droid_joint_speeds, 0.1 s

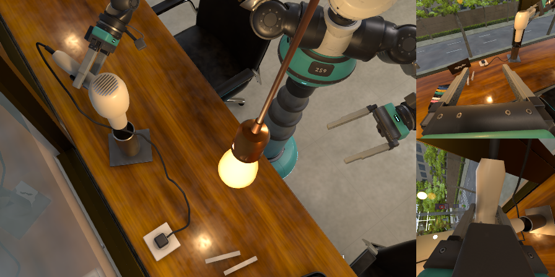R joints 45 135 -63 107 133 -14 64, 315 -602 348, 83 -30 -48, -50 2 -87, 48. L joints 52 66 -28 144 -92 48 12, 340 33 364, 46 -83 -33, -88 -47 -3, 80. Torso joints 329. Camera 707 -258 1084, -39 -2 -92, -19 98 6

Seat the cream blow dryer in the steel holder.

[0.25, -0.15, -0.17, -0.18, 0.01, -0.18, -0.16, 0.53, -0.03, 0.02, 0.01, -0.02, 0.04, -0.02, -0.05, 0.00, 0.000]
